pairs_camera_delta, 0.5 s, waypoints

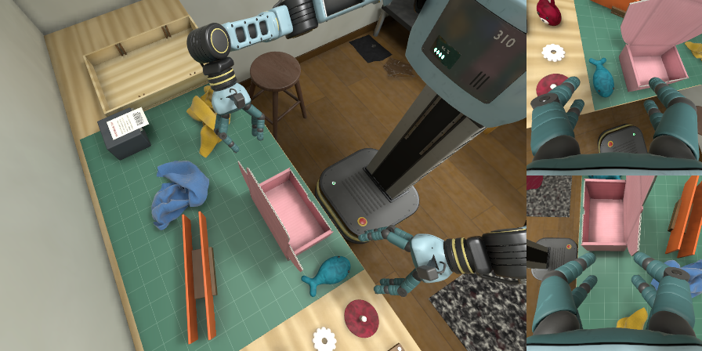R -45 -90 645, 30 80 52, -87 45 -21, 50, tips 19 -32 131, 19 34 131, -19 34 131, -19 -34 131. L 239 180 554, -70 27 66, -26 -96 12, 92, tips 19 54 131, 19 -54 132, -19 -54 132, -19 54 132. Base. Camera 731, -4 -41 -91

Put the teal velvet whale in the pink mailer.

R: position x=-33 y=+5 z=+11 rotation rx=+5.7 ry=-0.4 rz=+0.8 grip=-1 thumb thumb_x=+0 thumb_y=+0 thumb_z=+0 index index_x=+0 index_y=-1 index_z=+0 middle middle_x=+0 middle_y=-1 middle_z=+0 ring ring_x=+0 ring_y=+1 ring_z=+0 | L: position x=-39 y=+15 z=+38 rotation rx=-16.1 ry=+3.0 rz=-12.6 grip=+2 thumb thumb_x=+0 thumb_y=+1 thumb_z=+0 index index_x=+0 index_y=-2 index_z=+0 middle middle_x=+0 middle_y=-2 middle_z=+0 ring ring_x=+0 ring_y=+2 ring_z=+0 | base forward=+0 left=+0 turn_left=+0.0
